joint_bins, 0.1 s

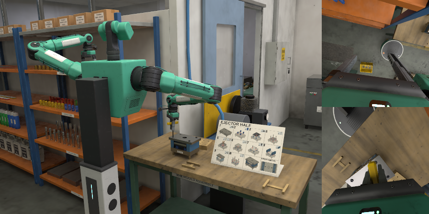R joints 70 32 -96 106 -109 78 -70, 497 -87 202, -3 4 -100, 56 83 1, 15. L joints 42 122 -18 120 125 -100 17, 301 504 642, 0 0 -100, 0 -100 0, 110. Torso joints 867. Base. Camera -1069 -1122 773, 79 57 -22, 58 -82 -4

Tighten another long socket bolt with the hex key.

131 127 124 127 130 127 85 0 128 128 128 128 128 128 128 255 128 128 128 128
